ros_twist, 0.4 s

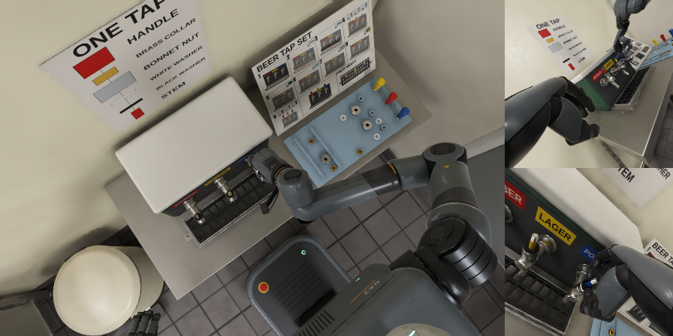R 460 -117 976, 0 0 -100, 100 -8 0, 7, tips 17 29 108, 25 60 109, 6 44 68, -13 41 60. L 330 371 977, 37 -39 -84, -61 59 -54, 22, tips 17 -27 123, 25 -66 124, 6 -66 125, -14 -66 121. Base. Camera 316 44 2107, 15 -13 -98, -65 -76 0

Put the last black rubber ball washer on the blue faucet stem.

right_twist: {linear: {x: 0.000, y: 0.000, z: 0.000}, angular: {x: 0.00, y: 0.00, z: 0.00}}
right_gripper: {position: 0.011}
right_thumb: {thumb_x: 0.000, thumb_y: -0.010, thumb_z: 0.000}
right_index: {index_x: 0.000, index_y: 0.013, index_z: 0.003}
right_middle: {middle_x: 0.000, middle_y: 0.000, middle_z: 0.000}
right_ring: {ring_x: 0.000, ring_y: 0.000, ring_z: 0.000}
left_twist: {linear: {x: 0.000, y: 0.000, z: 0.000}, angular: {x: 0.00, y: 0.00, z: 0.00}}
left_gripper: {position: 0.022}
left_thumb: {thumb_x: 0.000, thumb_y: 0.000, thumb_z: 0.000}
left_index: {index_x: 0.000, index_y: 0.000, index_z: 0.000}
left_middle: {middle_x: 0.000, middle_y: 0.000, middle_z: 0.000}
left_ring: {ring_x: 0.000, ring_y: 0.000, ring_z: 0.000}
cmd_vel: {linear: {x: 0.000, y: 0.000}, angular: {z: 0.000}}
